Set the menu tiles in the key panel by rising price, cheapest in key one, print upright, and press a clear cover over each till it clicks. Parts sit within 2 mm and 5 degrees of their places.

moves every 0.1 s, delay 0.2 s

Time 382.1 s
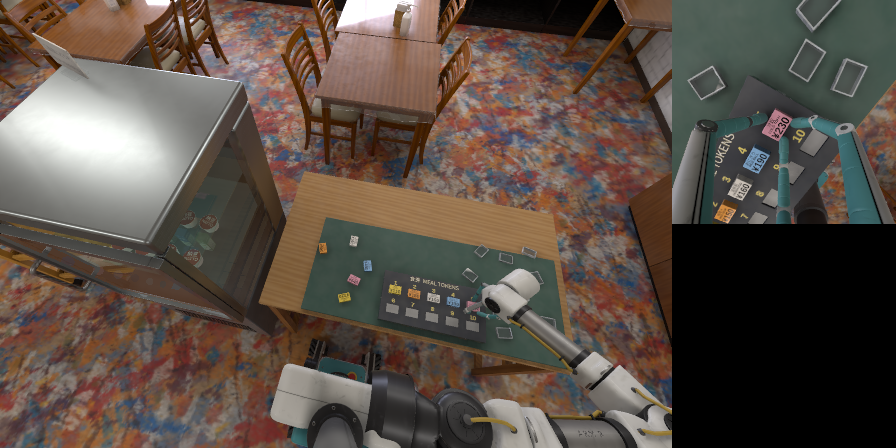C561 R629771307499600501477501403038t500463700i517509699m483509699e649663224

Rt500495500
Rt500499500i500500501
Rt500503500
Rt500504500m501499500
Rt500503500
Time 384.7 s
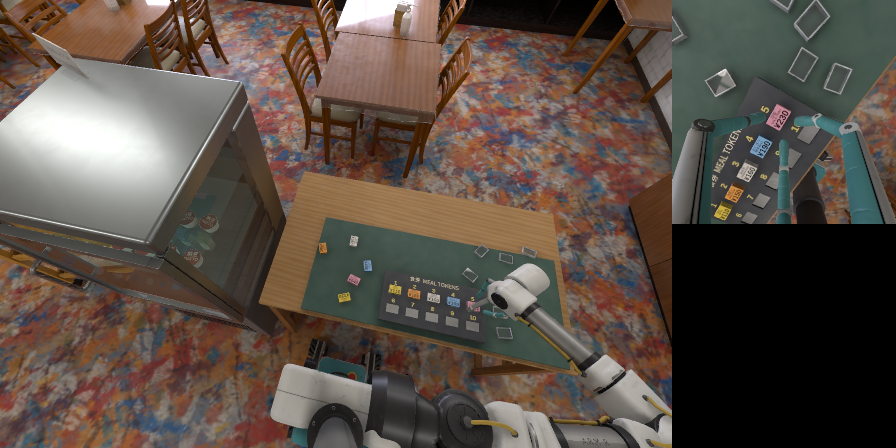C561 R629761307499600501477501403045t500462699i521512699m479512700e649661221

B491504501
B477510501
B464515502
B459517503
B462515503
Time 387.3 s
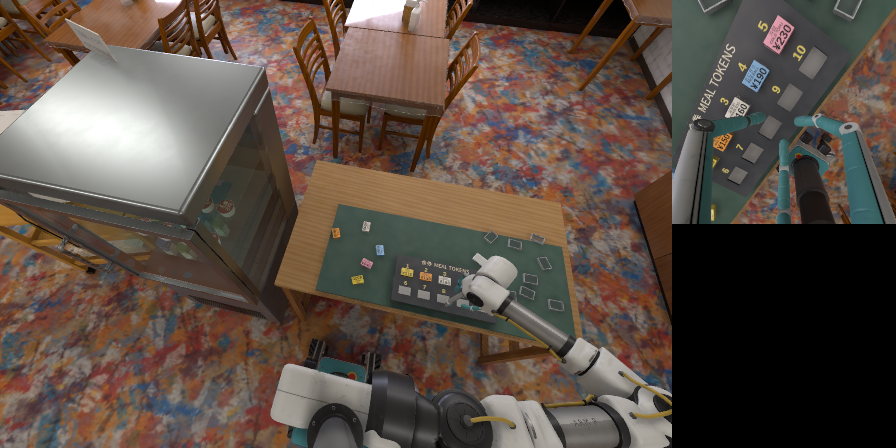C561 R604761314499600501485500401045t500462699i521512699m479512700e649666237

R421499519500490500500e484515565
R421499519500490500500
R421499520500490500500
R421499519500489500500
R421500519500489500500
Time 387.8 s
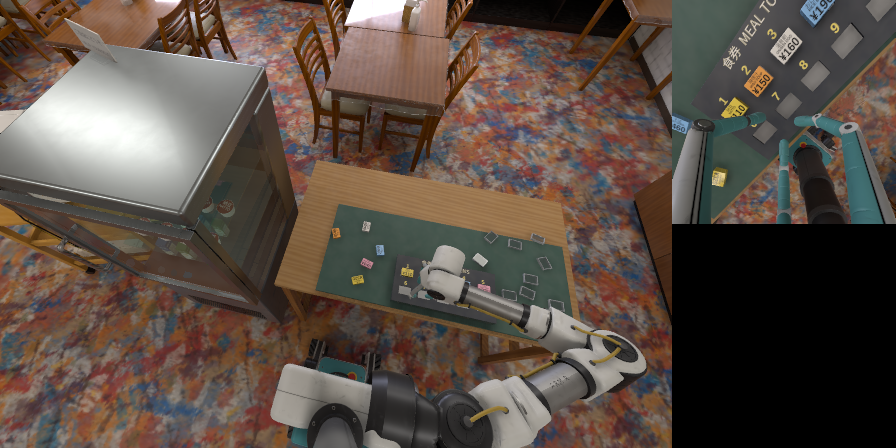C561 R573761322500600500499500400045t500462699i521512699m479512700e642673264

R421500519500490500500
R422500519500490500500
R427503518501491500500e452511555
R434506516501492500500
R445512513501494500500
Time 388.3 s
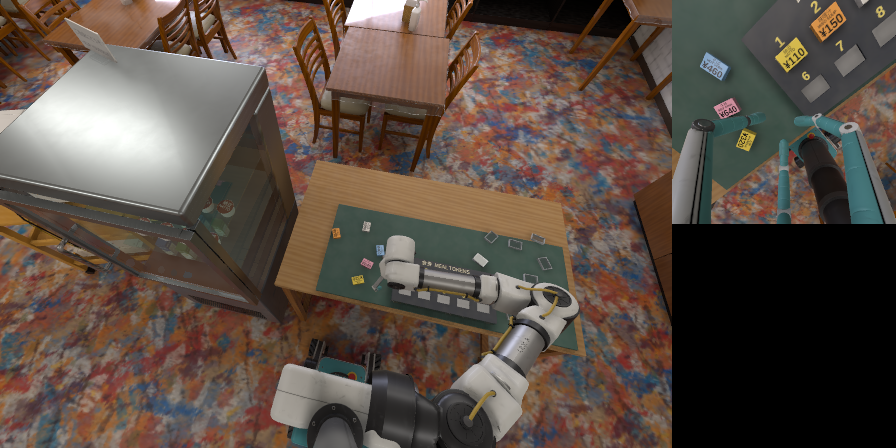C562 R543762329500600500513500401045t500462699i521512699m479512700e625680291

R457517509
R471519506
R483518503
R492513502
R496509500500499500500
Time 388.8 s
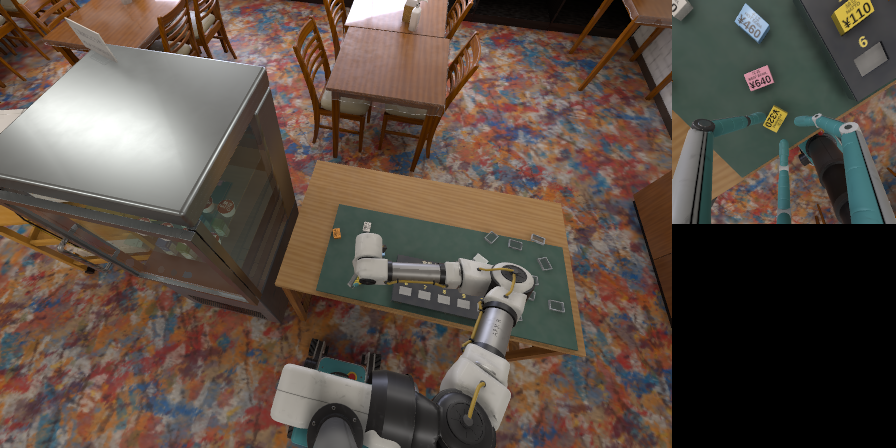C562 R527769333501600500519500402045t500462699i521512699m479512700e612685301

R498505499
hold
R499501499
hold
hold
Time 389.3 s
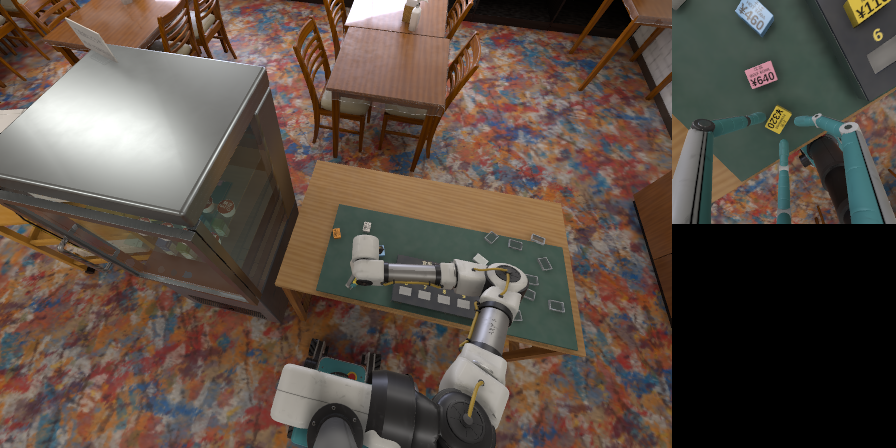C562 R527771334501600500519500402045t500462699i521512699m479512700e611686302

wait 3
R499504500
R499509500500500501500
R499513500
R499514500
R499511499
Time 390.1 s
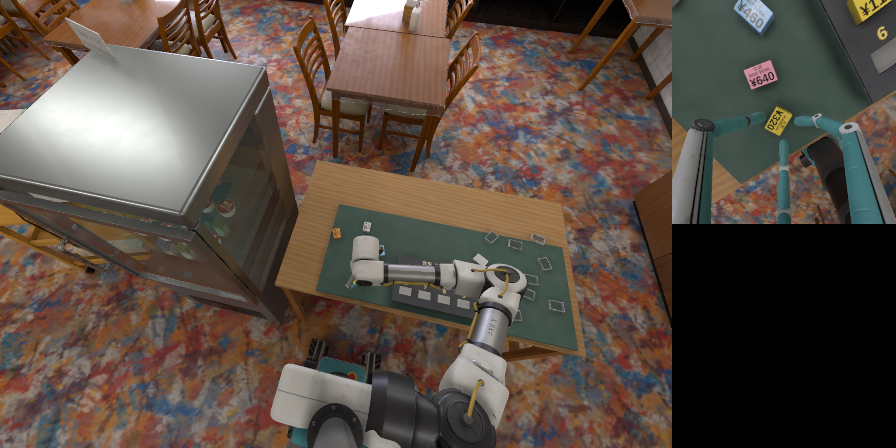C562 R527774334500600500519500402045t500462699i521512699m479512700e611688301

R498508499
hold
hold
hold
hold
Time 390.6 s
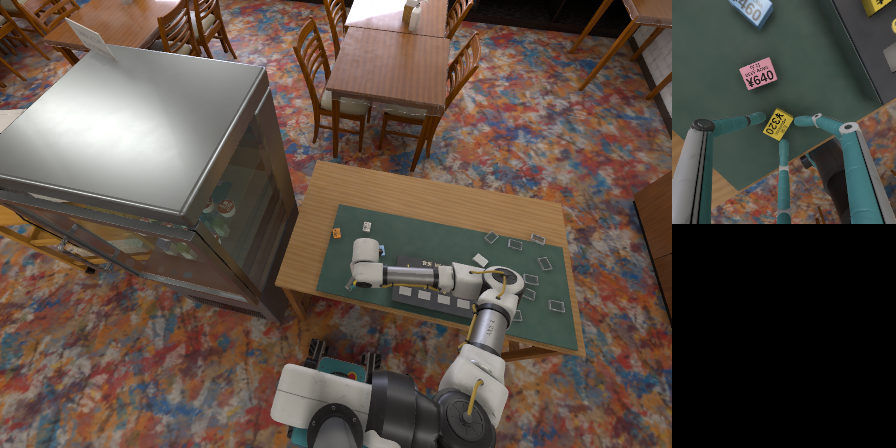C562 R526777334499600500519500402045t500462699i521512699m479512700e610689301

hold
hold
R500499499
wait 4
Rt500505500i496498500m504498500
hold
Rt500505500m504498500
Rt500505500i496498500m504497500
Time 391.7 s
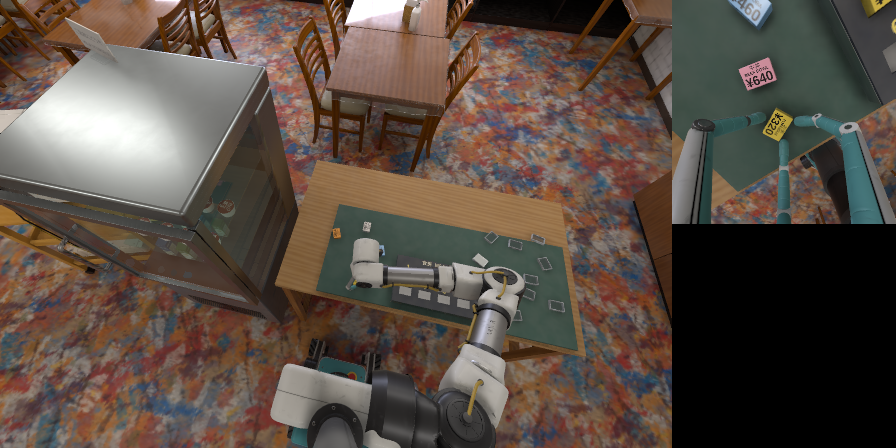C562 R527777334499600500519500402043t500463699i521512699m480512700e611689300

Rt500505500i496498500m504498500
Rt500505500i496498500
Rt500505500i496497500m504497499
Rt500505500i497496500m505495498
Rt500506500i497495500m505494498
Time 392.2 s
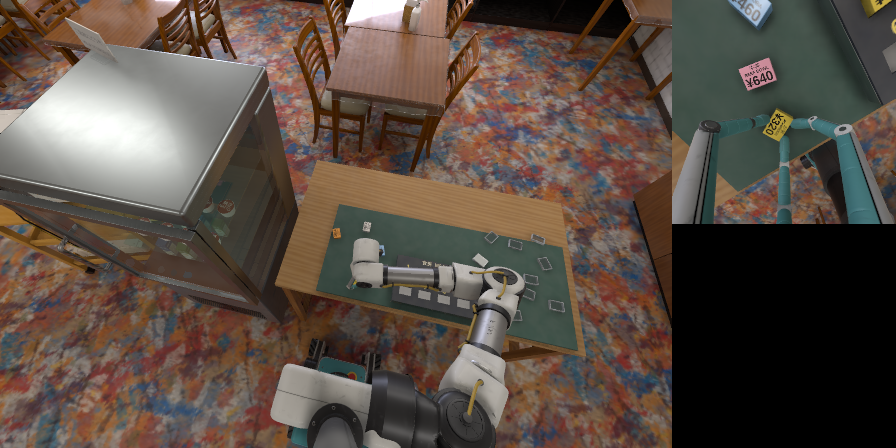C562 R527777334499600500519500402031t500470700i515510700m486509700e611689300

Rt500507499i497494499m505493498
Rt500509498i496493498m504493498
Ri498494498m503493498
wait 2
R499492500
R500483500
R501470499
R503463498
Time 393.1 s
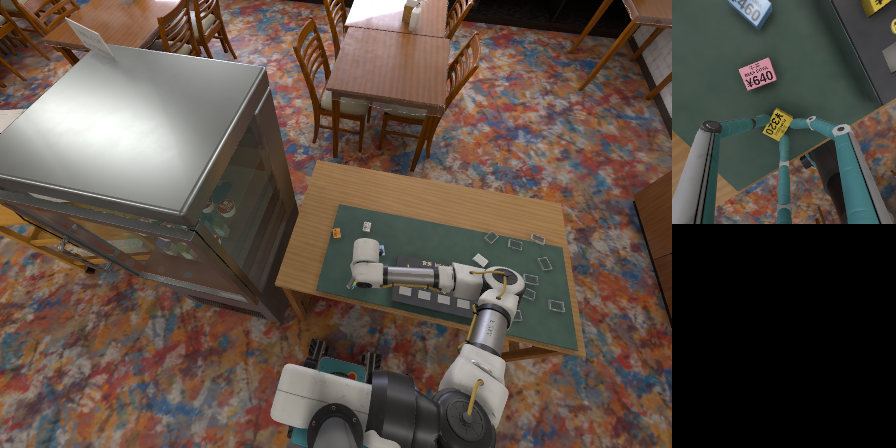C562 R527776334500600500519500402029t500470700i514508700m487508700e611689301

R506465497
R508474497
R506485498
hold
hold
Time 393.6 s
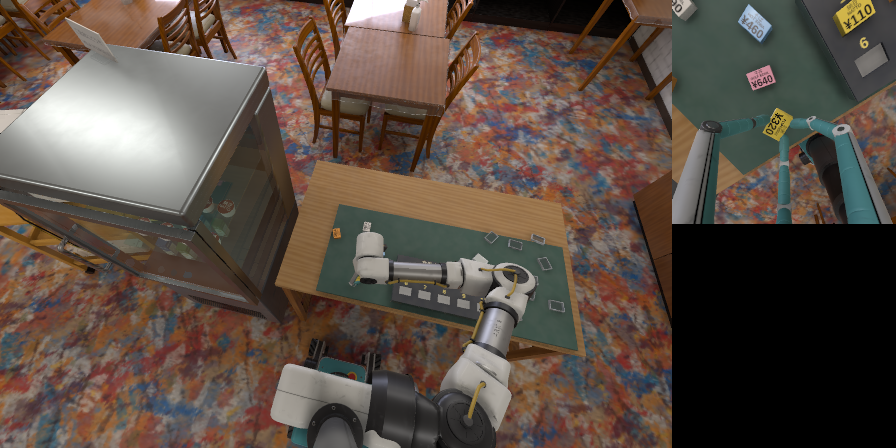C562 R529765333499600500519500402029t500470700i514508700m487508700e614683301

hold
hold
R503496499500503500500
R508493498500506500500
R514493497500516500500
R517495497500525500500
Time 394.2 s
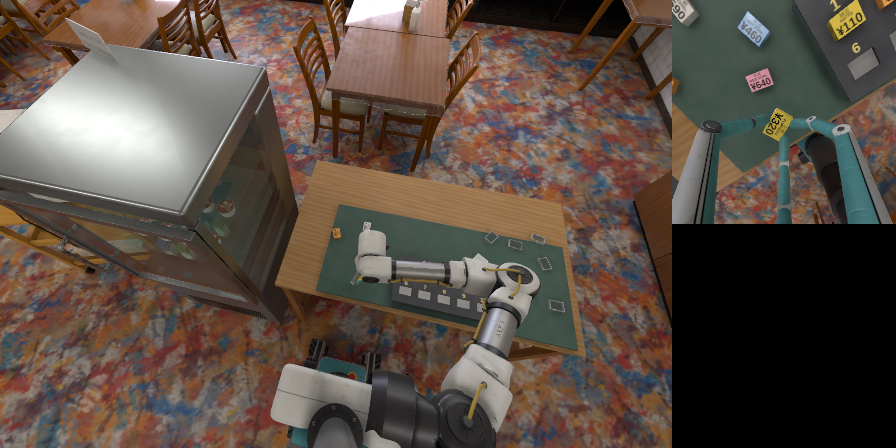C562 R530763333499600500518500402029t500470700i514508700m487508700e616682299

R517498497500536500500
R517499497500544499500
R517499497500548499500
R517499497499550499500
R517499497499551500500
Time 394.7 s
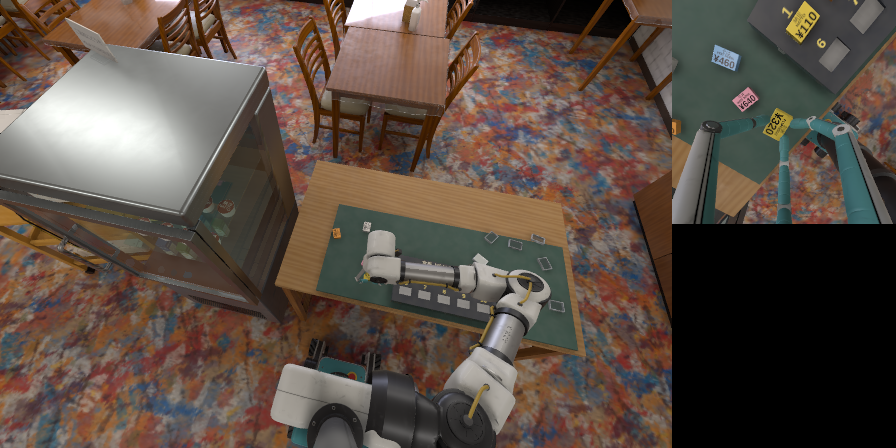C562 R537762332499600500476500403029t500470700i514508700m487508700e621684294

R516499497500551500500
R516499497500551500500e513505483
R516499497500551500500e512504484
R516499497499551500500
R516499497499551499500
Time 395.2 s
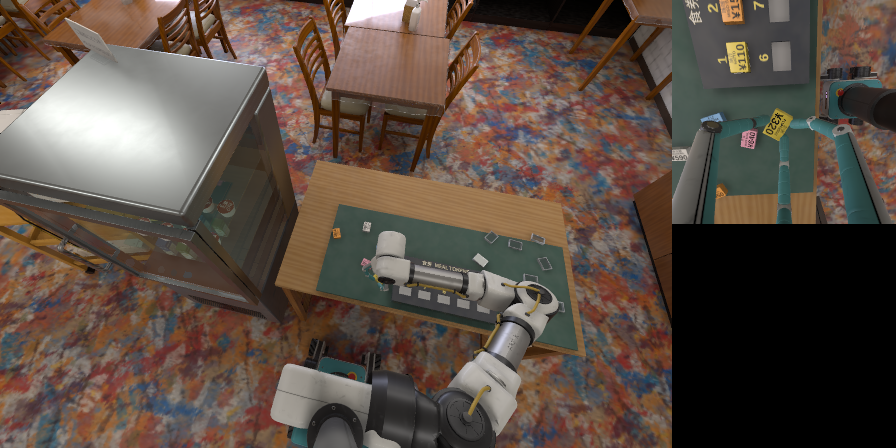C562 R544762331499600500419500442029t500470700i514508700m487508700e625686288

R517499497499551499500
R517499497500550499500
R517499497500550499500
R516499497500551500500
R516499497500551500500
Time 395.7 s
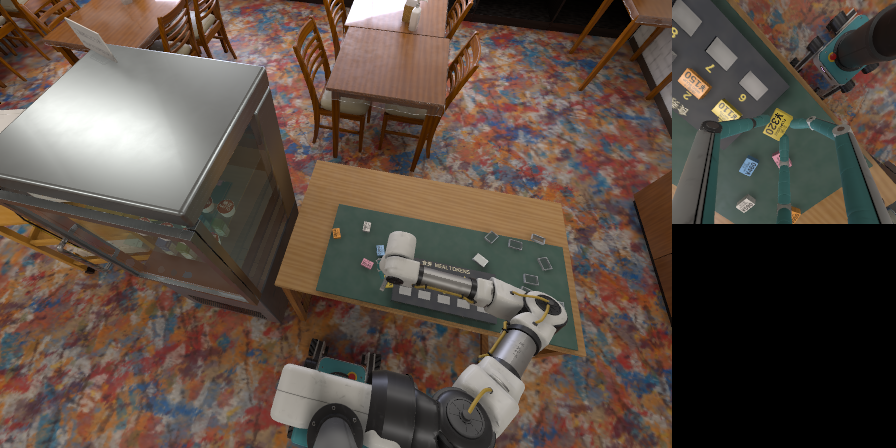C562 R551762330500600499400500509029t500470700i514508700m487508700e629689281

R516499497499551499500
R516500497499551499500e510502483
R516500497499551499500
R517501497500551499500
R516500497500550499500
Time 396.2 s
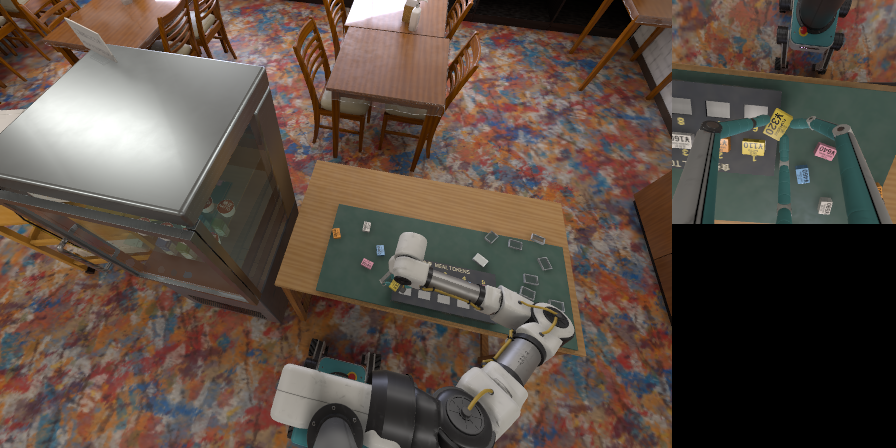C562 R557762330500600499425500566029t500470700i514508700m487508700e631691277

R516500497500548499500
R514501497500545500500
R514501497500540500500
R514502497500534499500
R514503498500527499500
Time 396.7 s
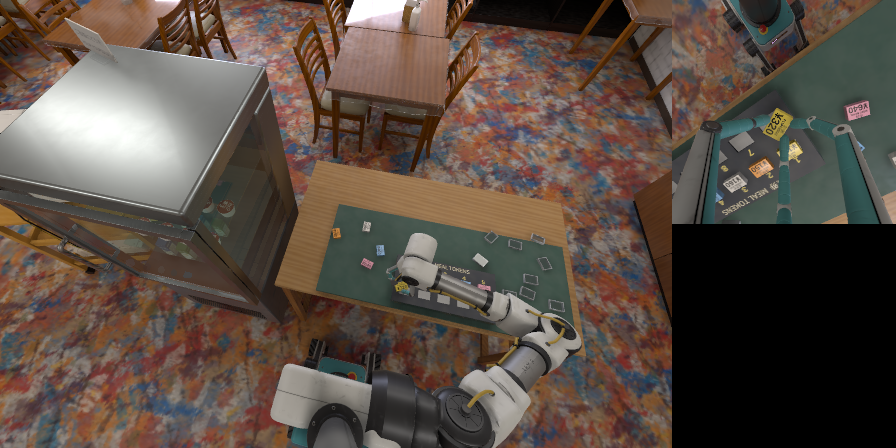C562 R564762329500600499484501599029t500470700i514508700m487508700e634692271

R513505498500520499500
R510507498500513500500
R505507498
R501506499500502500500
R499503499
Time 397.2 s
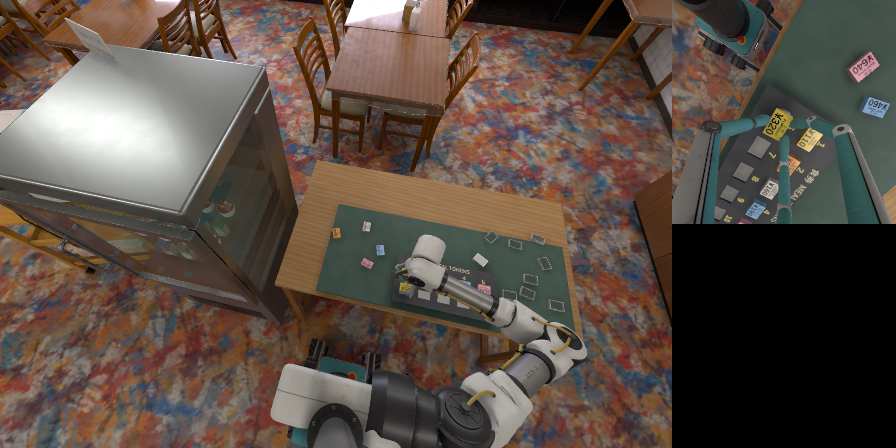C562 R570765328499600499522502597029t500470700i514508700m487508700e636694265

hold
hold
hold
R498504498503500496500e500500500
R497508498505500493500
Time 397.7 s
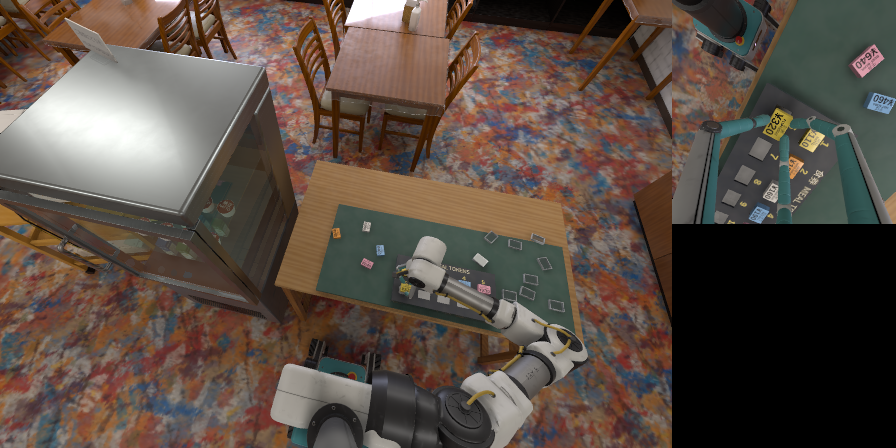C562 R570766328499600499523502597029t500470700i514508700m487508700e636694265

R496510498505500493500
R496508498
R496505498
R497503498501500500500
R498502498499500503500
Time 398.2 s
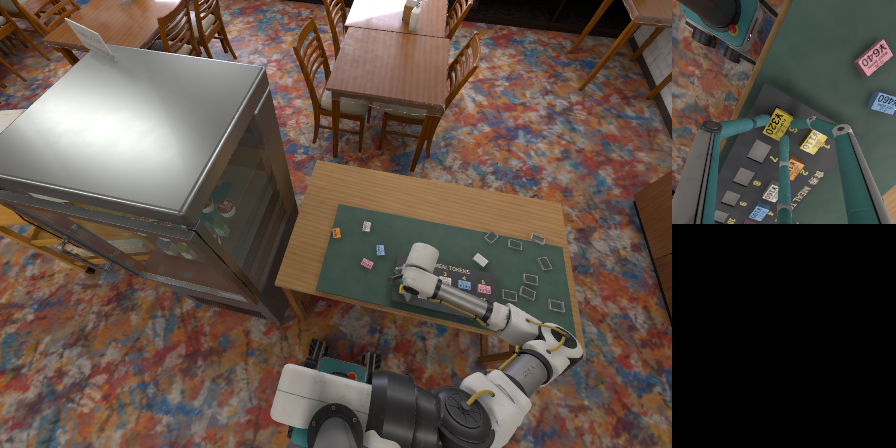C562 R570769328506600503523496597029t500470700i514508700m487508700e634695266

R500502499497500506500
R501502501496500506500
R501502501
R500501500498500502500
hold
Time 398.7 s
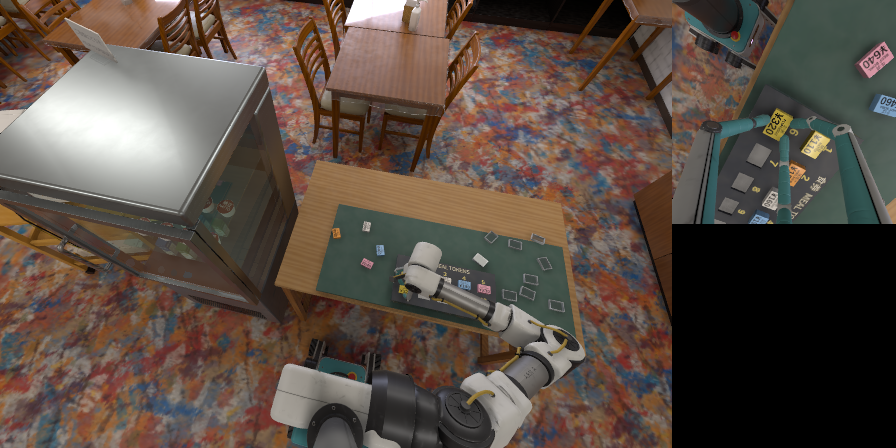C562 R570771328500600500523500597029t500470700i514508700m487508700e635695265

hold
hold
Rt500494500i504502500m496502500
Ri503502499m497502499
Rt500494500
Rt500494500i504502500m496502500
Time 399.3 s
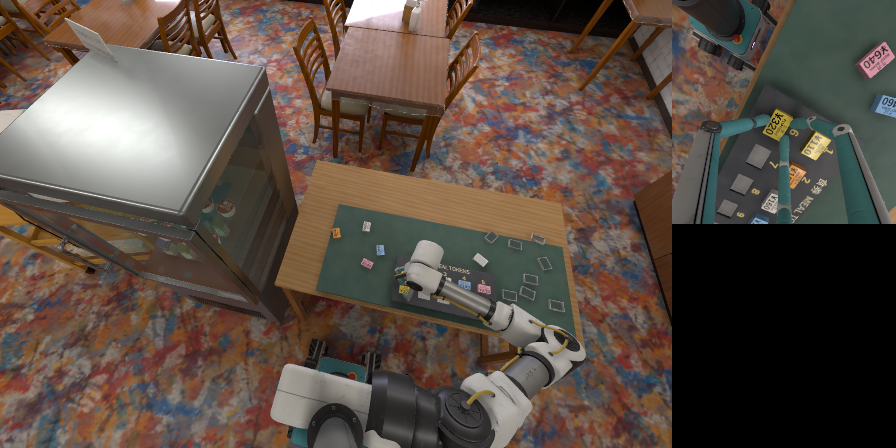C562 R570771328500600499523501597033t500467700i516509700m486509699e635695264

Rt500496500
Rt500499500
Rm498501500
Rt500501499
Rt500501499
Ri501501500
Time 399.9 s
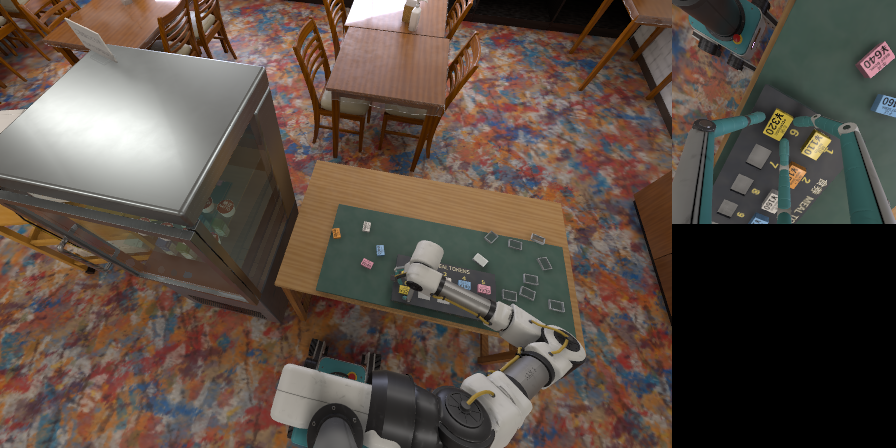C562 R570771328500600499523501597044t500461700i520512700m480512699e635695264

Rm499500500
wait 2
R499491500
R498483502500502500500
R493477513500509500500
R488476525500519500500
R483481536500529500500
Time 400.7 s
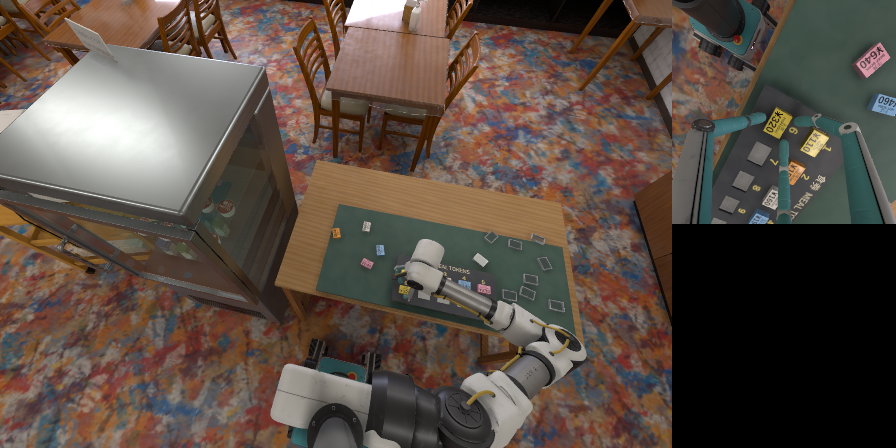C561 R569767329500600499526501597045t500462699i521512700m479512699e635694266

R481486541500538500500
R480491543501542499500
R479494545501545500500e472509534
R479497545501545500500
R479499545501545500500
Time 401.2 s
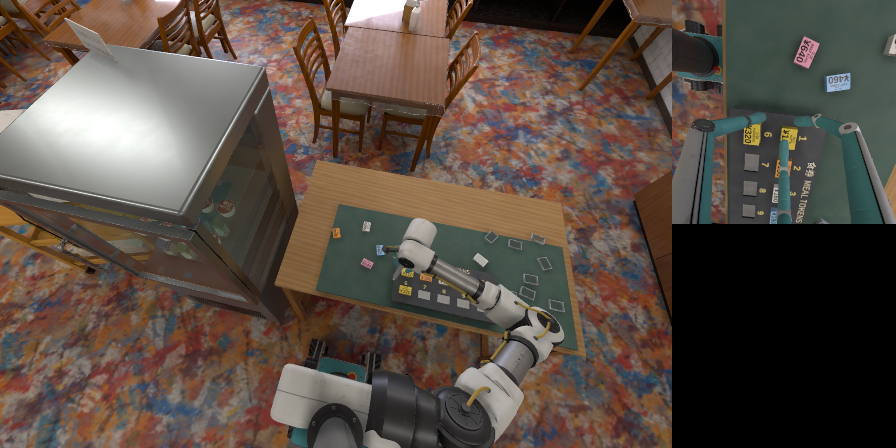C562 R563762345500600499569501573045t500462699i521512700m479512699e626698279

R480503543501544500500
R481506540502541500500
R483511535502536500500
R486515530502530500500
R490518521501520500500
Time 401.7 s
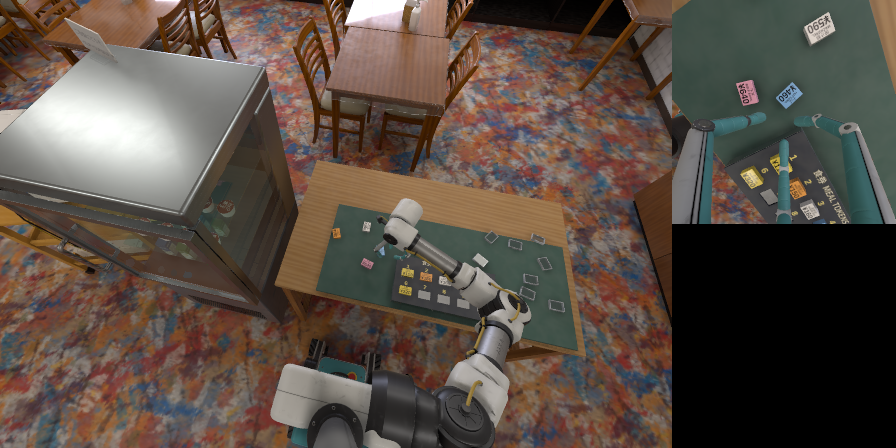C562 R556763360499600500596501527045t500462699i521512700m479512699e615701289

R493518513501512500500
R496514506
R498509502
R499504500
R499502499
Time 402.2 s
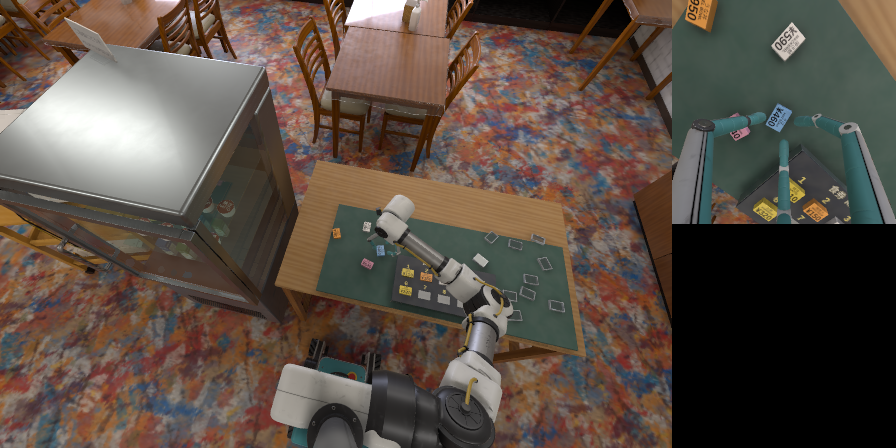C562 R553771368499600501600501503045t500462699i521512700m479512699e607706293

hold
hold
hold
R498504500498500499500
R498509501497500499500
R498513501497500499500e494500505
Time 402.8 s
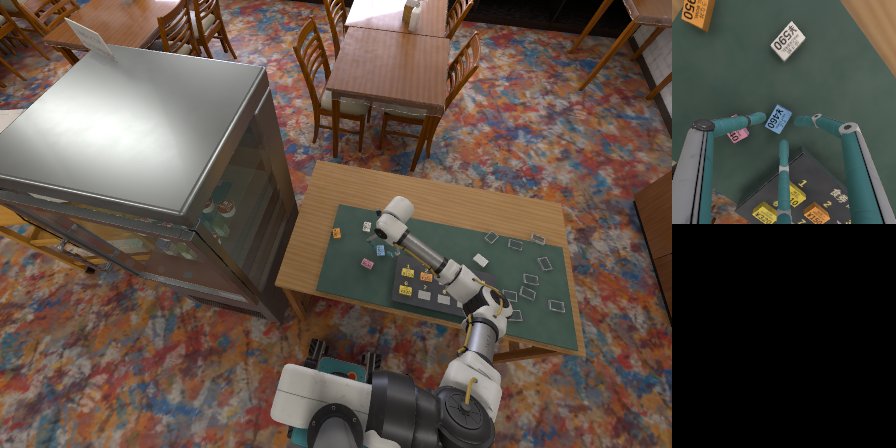C562 R553771368499600502600501503045t500462699i521512700m479512699e607706293

R498514501
R499511500499500500500
R499507499
hold
hold
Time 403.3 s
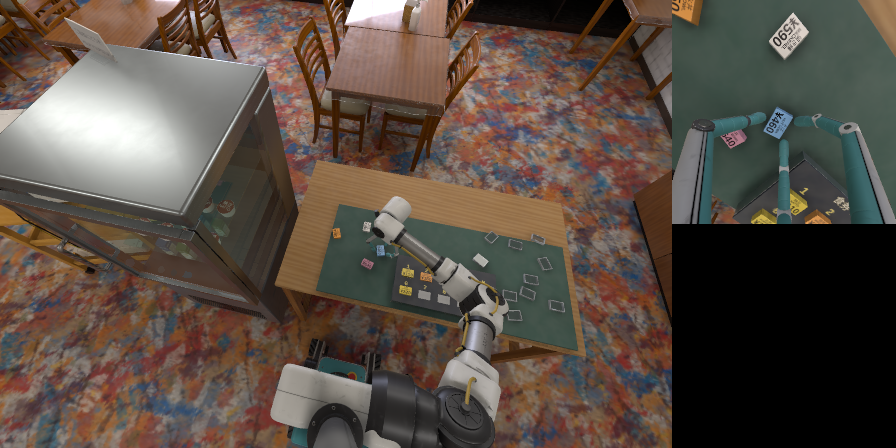C562 R553777368500600498600500503045t500462699i521512700m479512699e605707294

hold
hold
Rt500505500i496498500m503498501
hold
Rt500505500i496497500m504498500
Rt500505500i496497500m505497500
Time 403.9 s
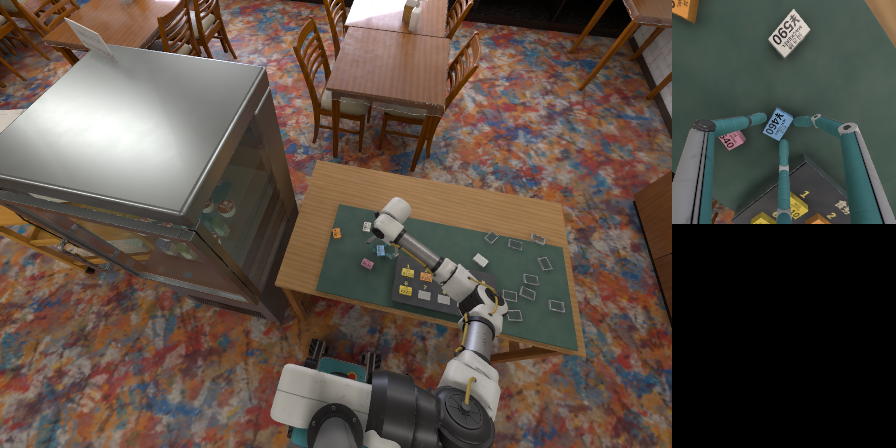C562 R553777368500600498600500503039t500466699i518511700m481511700e605707294

Rt500505500i496497500
Rt500505501m503498500
Rt500505500i495497499m504497499
Rt500506500i494496499m506495498
Rt500509498i494495498
Ri496494498m504494498
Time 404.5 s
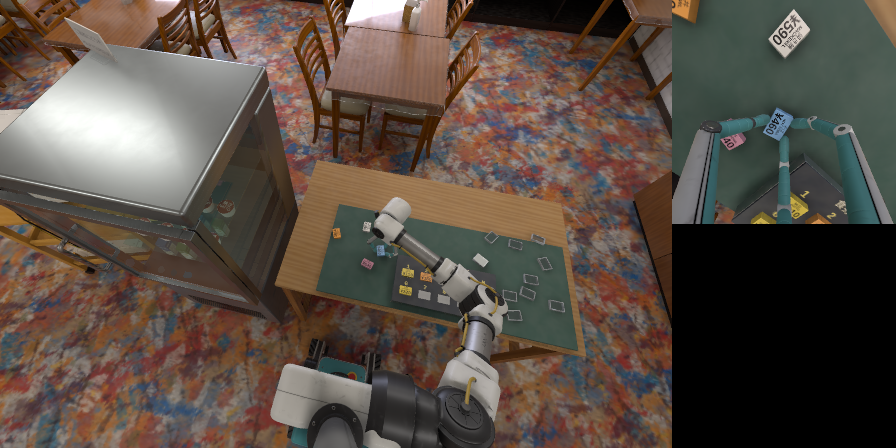C562 R553777368500600498600500503031t500469701i515509700m485509700e605707294

Ri499494498
Ri502494498m501493498
hold
hold
R499492500
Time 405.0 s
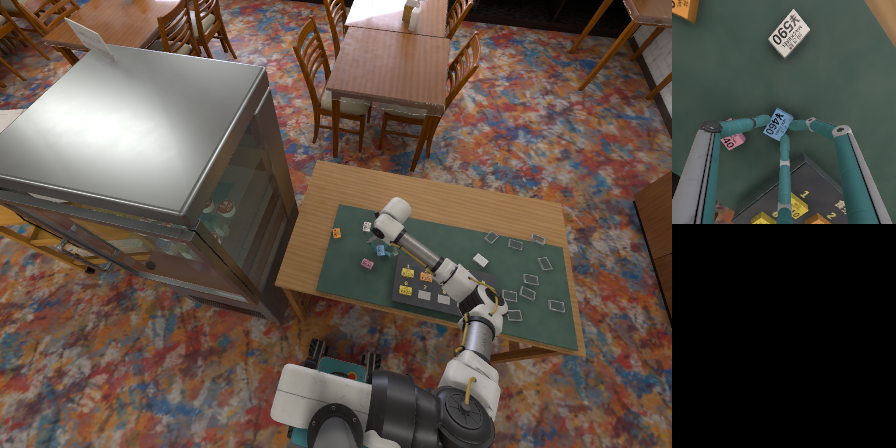C562 R553777368500600498600500503027t500470700i512508699m488508699e605707294

R499483499
R500470498
R501462496
R504464494
R505474492
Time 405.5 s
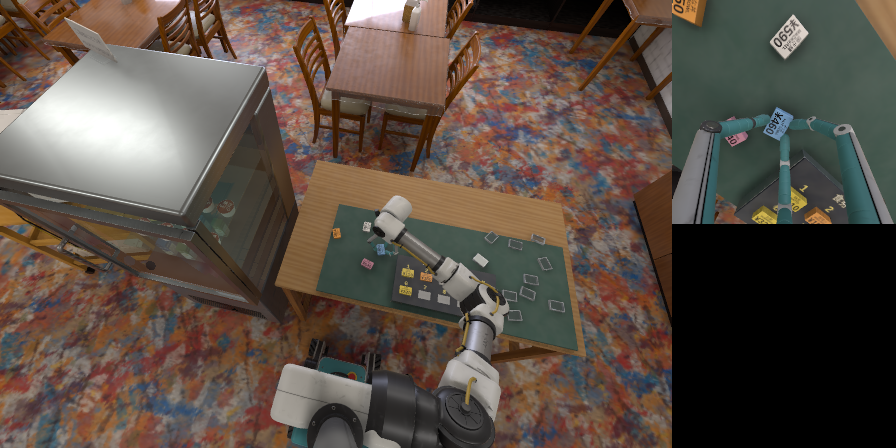C562 R553772368500600498600500503027t500470700i513508698m489508699e607705294

R503485493
hold
R500496498
hold
hold
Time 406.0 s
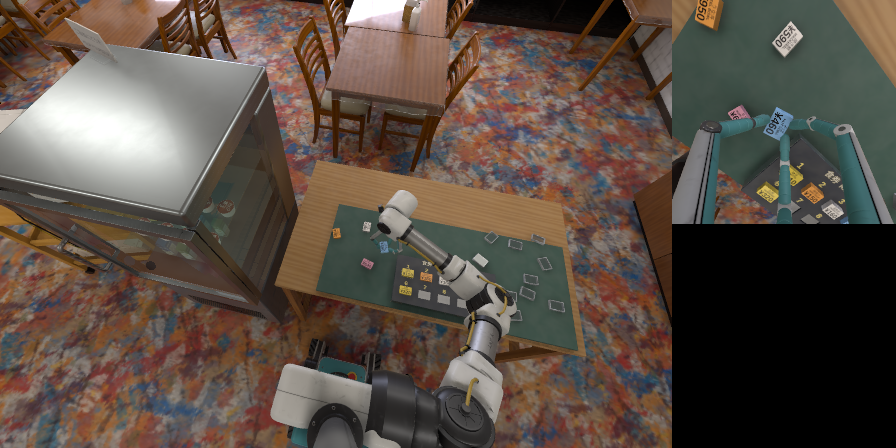C562 R554764366500600498600500503027t500470700i513508698m489508699e609703294

hold
R502496495
R506493490500497500500
R514493479500489500500e522493485
R522495470499479500500
R528498463499470500500
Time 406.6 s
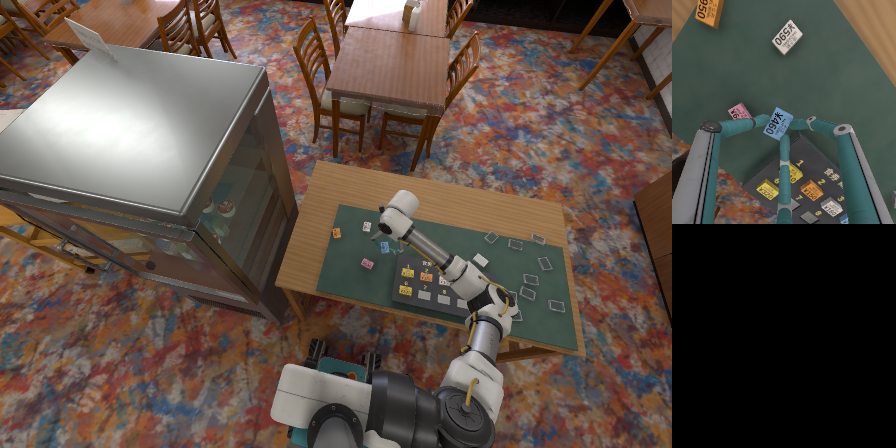C562 R556763364500600498600500504027t500470700i513508698m489508699e610703293

R530499461499465501500
R530499460499462501500
R530499460499460501500
R530499460498460501500
R530499460498460501500
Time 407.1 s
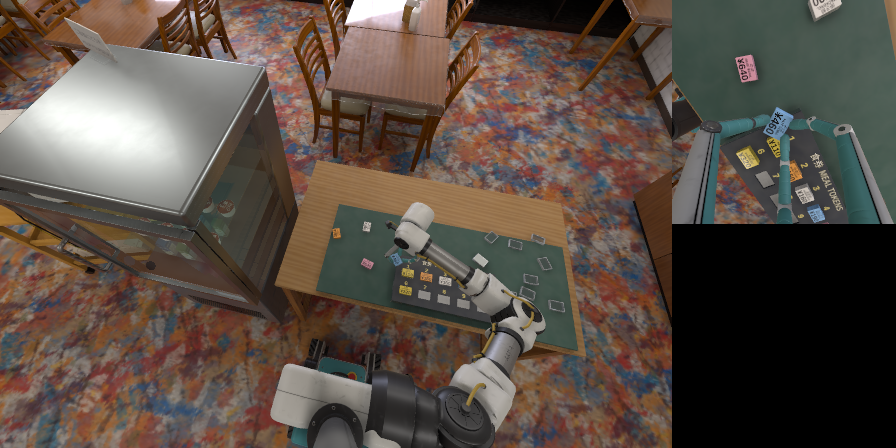C562 R566762351500600498591501541027t500470700i513508698m489508699e623699282

R530499460498459501500
R530500460499459501500
R528501461499462501500
R526503464499468501500e523480462
R522505470499477501500
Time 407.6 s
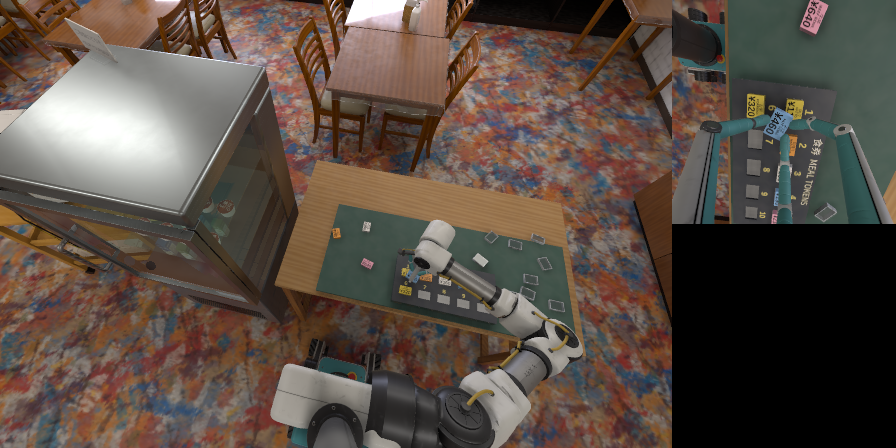C562 R580762334500600497550503587027t500470700i513508698m489508699e637692263

R517507477499486500500
R510508485499492500500
R504508492499497500500
R501506497
hold
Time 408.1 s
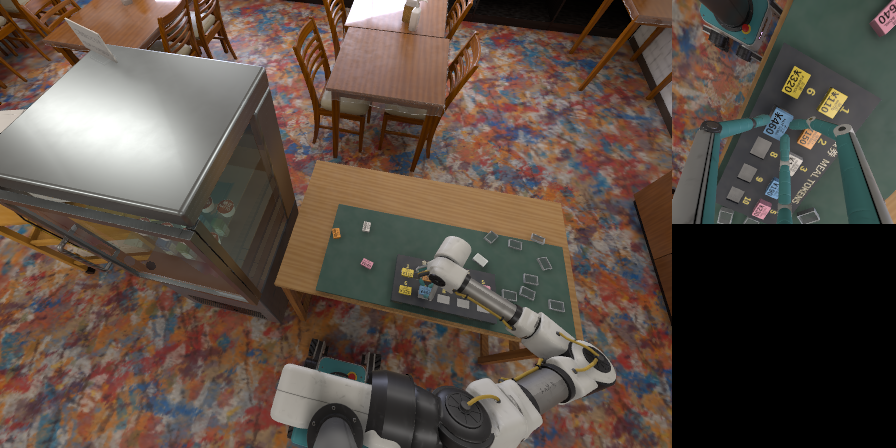C561 R587765324500600496525504597027t500470700i513508698m489508699e642687254

hold
hold
hold
R498504499503500496500
R497508498505500493500
R497510497505500493500
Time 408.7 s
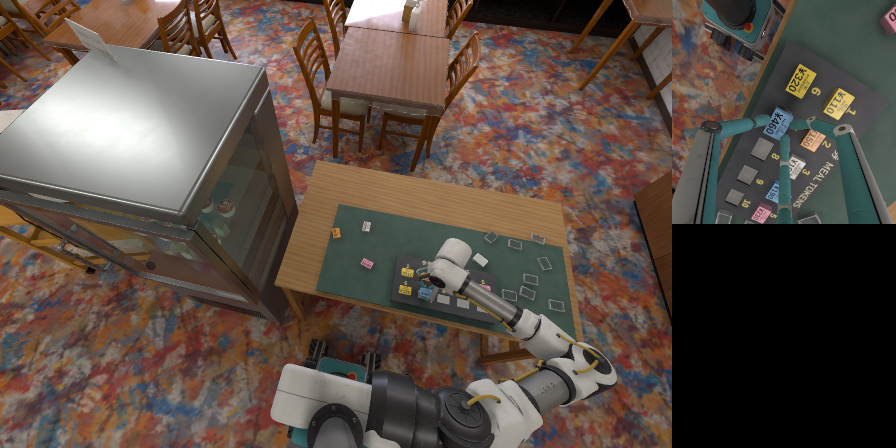C561 R588766324500600495525504597027t500470700i513508698m489508699e642688254

R497508498
R497505498
R496503498
R498502499499500503500
R500502500497500506500
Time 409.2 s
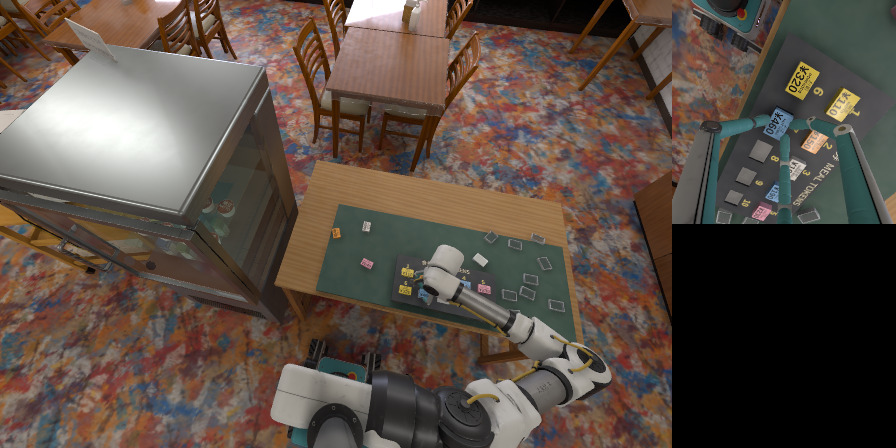C561 R587770324507600500525498597027t500470700i513508698m489508699e641691254

R501502501496500506500
R501502501496500504500
hold
R500500500499500501500
hold
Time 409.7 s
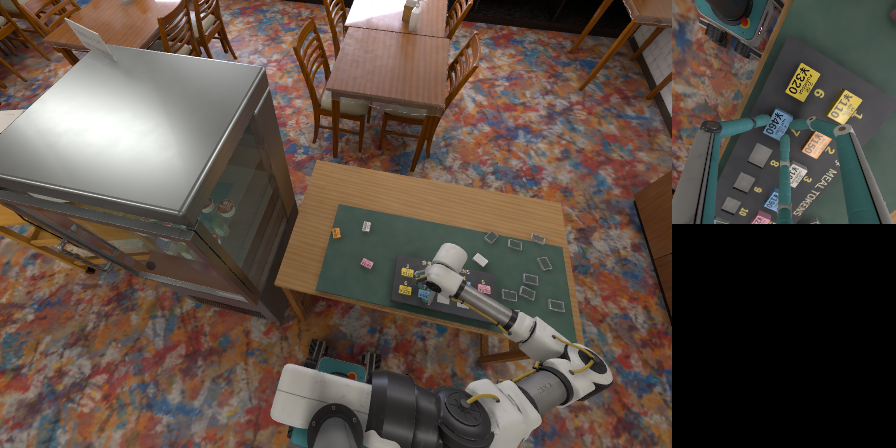C561 R587771324501600496525504597027t500470700i513508698m489508699e641690254

hold
hold
Rt500494500i503502499m497502499
hold
Rt500494500
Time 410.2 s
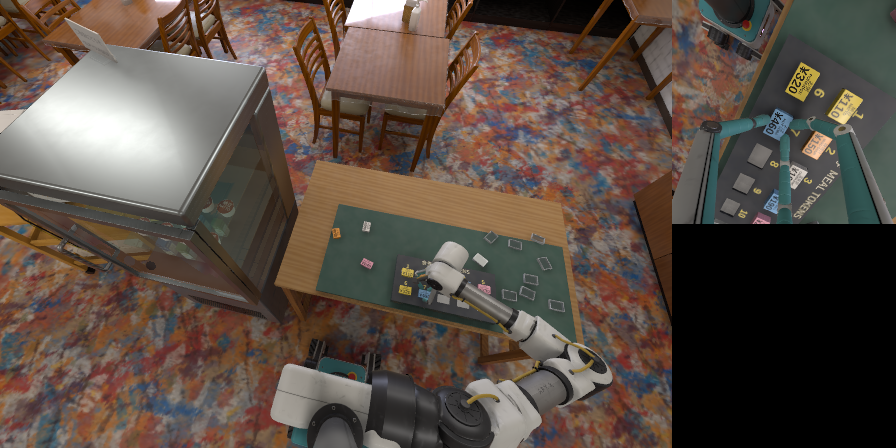C561 R587771324500600495525504597027t500469700i513508698m489508699e641690254

Rt500494500i505503500m495503500
Rt500497500i506503501m494503501
Ri504502502
Rt500501499m497500501
Rm498500501
